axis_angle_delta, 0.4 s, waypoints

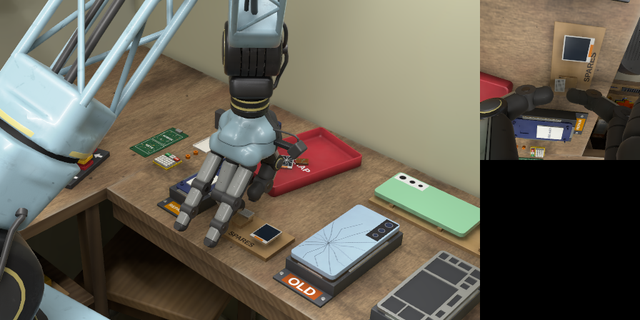R 631 50 41, -1 1 -100, -100 7 1, 17, tips 0 -21 158, 30 124 158, 0 19 160, -30 125 157. Camera -268 -545 806, 70 47 -53, 57 -82 2

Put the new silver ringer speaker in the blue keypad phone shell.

position: 0.0 0.2 -2.1; rotation: -0.47 0.72 0.51 1.0; gripper: 1.8; thumb: 0.0 0.0 0.0; index: 0.0 0.1 -0.1; middle: 0.0 0.0 0.0; ring: 0.0 0.0 0.0
